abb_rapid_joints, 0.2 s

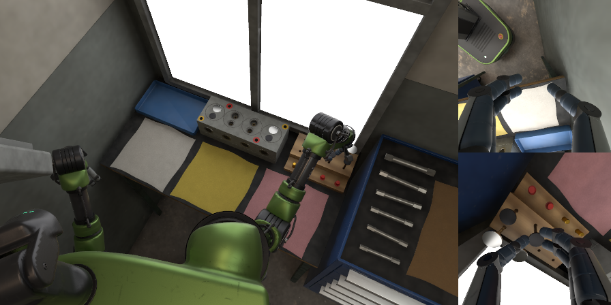R joints 37 21 100 -24 -88 -148, 484 -578 122, 0 0 -100, -25 97 0, 17, tips 0 -17 145, 12 16 146, -12 18 146. L joints 0 4 131 -25 -102 -153, 469 268 164, 0 0 -100, 76 64 0, 40, tips 0 29 146, 12 -28 147, -12 -28 147. Torso joints 598. Base. Camera -28 -263 1247, 44 4 -90, -6 -100 -7
T_ROB_R: MoveAbsJ [36.9,20.6,100.5,-23.6,-87.9,-147.5], vmax, fine, tool0;
T_ROB_R: g_MoveTo 16.9;
T_ROB_R: Set_thumb [0.0,-16.7,145.1];
T_ROB_R: Set_index [11.5,16.4,146.3];
T_ROB_R: Set_middle [-11.5,18.2,146.5];
T_ROB_L: MoveAbsJ [0.4,4.3,131.4,-24.8,-101.6,-152.8], vmax, fine, tool0;
T_ROB_L: g_MoveTo 40.0;
T_ROB_L: Set_thumb [0.0,29.1,145.6];
T_ROB_L: Set_index [11.5,-28.0,146.6];
T_ROB_L: Set_middle [-11.5,-28.0,146.6];
Set_torso [598.3];
Set_base [0.0,0.0,0.0];

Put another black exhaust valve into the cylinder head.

T_ROB_R: MoveAbsJ [36.8,21.9,102.1,-23.6,-90.7,-148.7], vmax, fine, tool0;
T_ROB_R: g_MoveTo 1.9;
T_ROB_R: Set_thumb [0.0,-7.4,141.6];
T_ROB_R: Set_index [11.5,10.0,144.3];
T_ROB_R: Set_middle [-11.5,9.3,143.7];
T_ROB_L: g_MoveTo 39.8;
T_ROB_L: Set_thumb [0.0,28.9,145.9];
T_ROB_L: Set_index [11.5,-27.8,146.9];
T_ROB_L: Set_middle [-11.5,-27.8,146.9];
Set_base [-0.1,-0.2,0.0];
